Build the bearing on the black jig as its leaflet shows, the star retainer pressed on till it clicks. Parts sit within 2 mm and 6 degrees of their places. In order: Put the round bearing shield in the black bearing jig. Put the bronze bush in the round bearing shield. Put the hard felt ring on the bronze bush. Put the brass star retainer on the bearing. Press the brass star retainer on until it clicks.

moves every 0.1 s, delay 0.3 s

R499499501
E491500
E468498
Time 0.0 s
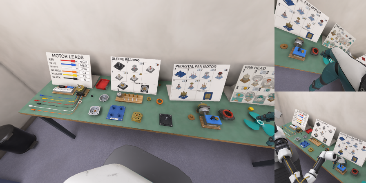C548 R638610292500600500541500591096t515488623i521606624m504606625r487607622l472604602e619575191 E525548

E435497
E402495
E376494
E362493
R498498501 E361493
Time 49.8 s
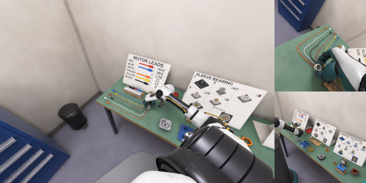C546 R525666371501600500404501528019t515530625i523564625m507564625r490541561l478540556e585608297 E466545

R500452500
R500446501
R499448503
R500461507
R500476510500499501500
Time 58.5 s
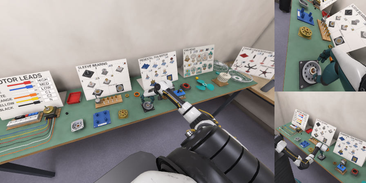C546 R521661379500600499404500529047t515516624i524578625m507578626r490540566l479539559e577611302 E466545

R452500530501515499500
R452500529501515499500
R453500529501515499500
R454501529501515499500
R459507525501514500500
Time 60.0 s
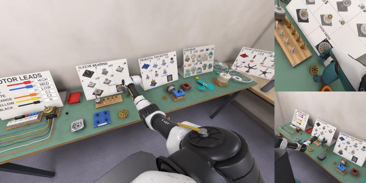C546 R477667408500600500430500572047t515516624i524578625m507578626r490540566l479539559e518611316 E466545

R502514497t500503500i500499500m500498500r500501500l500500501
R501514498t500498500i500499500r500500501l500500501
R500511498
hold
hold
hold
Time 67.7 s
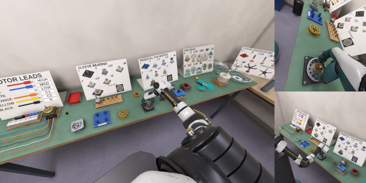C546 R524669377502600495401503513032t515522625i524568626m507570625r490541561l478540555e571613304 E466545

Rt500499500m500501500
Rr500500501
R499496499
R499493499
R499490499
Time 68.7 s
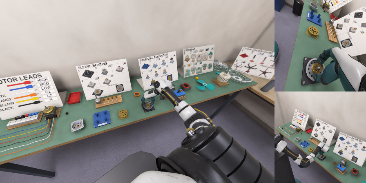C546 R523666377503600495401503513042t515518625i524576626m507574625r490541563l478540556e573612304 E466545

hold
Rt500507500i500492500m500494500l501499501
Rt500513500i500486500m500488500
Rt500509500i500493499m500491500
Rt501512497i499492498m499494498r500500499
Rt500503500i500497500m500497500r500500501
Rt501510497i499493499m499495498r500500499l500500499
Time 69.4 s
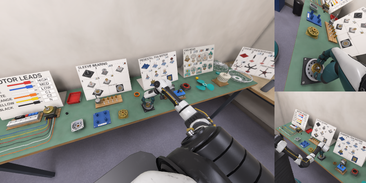C546 R523665377502600495401503513028t515525625i524568626m507568625r490541566l479539559e573612305 E466545

Rt502520492i498489496m499489496r500500497l500500497
Rt500502500i500498500m500499500r500499500l500500501
Rt498493503i501505502m501504503r500500502
R498501499t498489503i501508502m501506503r500500502l500500502
R498503500t498492502i500504501
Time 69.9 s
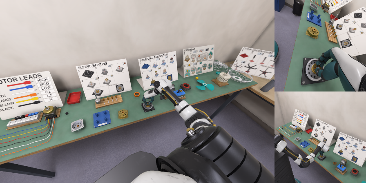C546 R524665377503600495401503513003t517539622i523556624m506558623r490540564l479539558e573612305 E466545

R499505500t500498500i500501500
R500504499t500501500
R500505499500500500500
R501506499t500502499
R501508499
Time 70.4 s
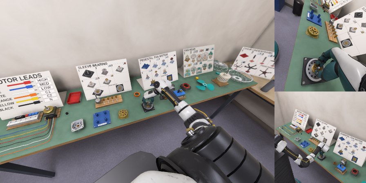C546 R523667378502600495401503513016t515530625i523562625m507561625r490540566l478539560e573613304 E466545

R501510499t500503499
hold
Rt501505499
Rt501509498i500498500m500498500r500500498l501500498
Rt501514497i499495499m499496499r500500497
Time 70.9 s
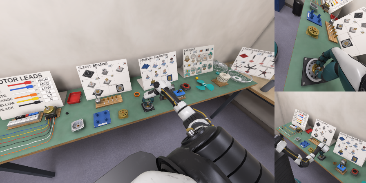C545 R523667379502600496401502513016t515530624i524561625m507560624r490540566l478539560e572613306 E466545

Rt501514496r500500497l501500497
R501507498t501512497i499496499m500498499l500500499
R501502498t501506498i500500499m500504500r500500501l500500501
R501498499t500493500i500510500m500514502r500500502
R500493499t500477500i501523500m500526502r500500502l500500502
R499485498t500463500i502536500m500534501r500500502
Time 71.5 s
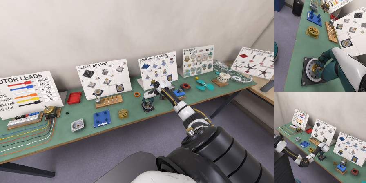C545 R523667379501600496401502513013t515531624i524561625m506557623r490540563l479539557e572613306 E466545

R499477498t501466499i500535499m500536500l500500501
R503469498t500478498i499520499
R511462498t500490498i499507498m500511499
R520462496t500497499i499501500
R528468495
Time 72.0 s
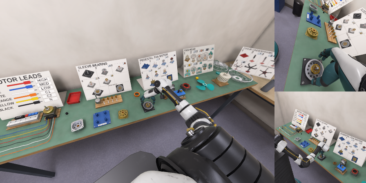C546 R523663377502600495401503513085t515497625i525599626m506596626r490540566l479539559e575611305 E466545

R529477494
R522485496
R513491497
hold
hold
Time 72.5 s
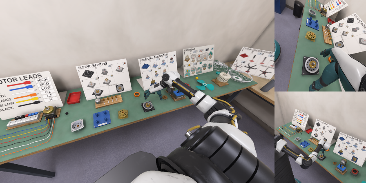C546 R532648376503600495401503513096t515488623i524606624m506607625r490540566l479539559e591592306 E466545

hold
hold
hold
hold
hold
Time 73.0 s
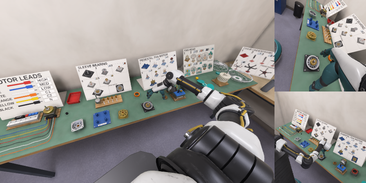C546 R537646376502600495401503513096t515488623i523606624m506607625r490540566l479539559e595586307 E466545

R500499499
hold
hold
hold
hold
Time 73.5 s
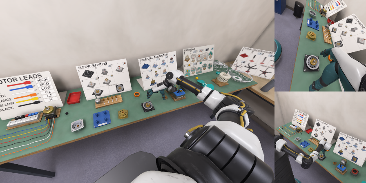C546 R537646376502600495401503513096t515488623i523606624m506607625r490540566l479539559e595586307 E466545

hold
hold
hold
hold
hold
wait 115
done
